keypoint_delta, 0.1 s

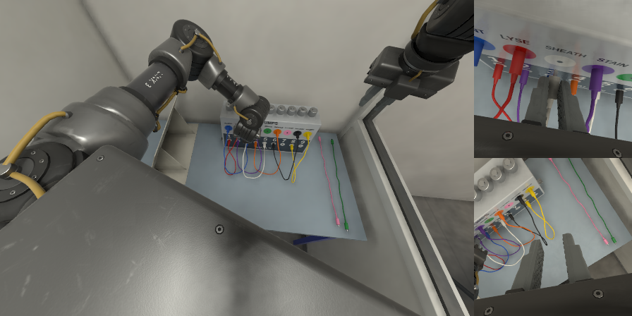R 330 257 318, 16 94 30, 88 0 -47, 25. L 47 582 492, 6 81 58, 99 0 -10, 13. Base. Head 28 58. Camera 1609, 0 85 53, 100 0 0

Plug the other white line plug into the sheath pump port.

R500500500 L500499501494500501506500500 B500500500 E500499
